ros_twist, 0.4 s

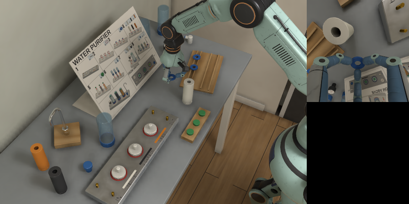R 561 -93 103, 0 0 -100, 85 53 0, 28, tips 0 -23 132, 19 10 133, -19 10 133. Base. Camera 83 899 1189, 33 -58 -75, -87 -49 0

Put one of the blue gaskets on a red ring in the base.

twist: {linear: {x: 0.014, y: 0.230, z: 0.007}, angular: {x: 0.01, y: 0.00, z: 0.47}}
gripper: {position: 0.014}
thumb: {thumb_x: 0.000, thumb_y: 0.000, thumb_z: 0.000}
index: {index_x: 0.000, index_y: 0.000, index_z: 0.000}
middle: {middle_x: 0.000, middle_y: 0.000, middle_z: 0.000}
cmd_vel: {linear: {x: 0.000, y: 0.000}, angular: {z: 0.000}}
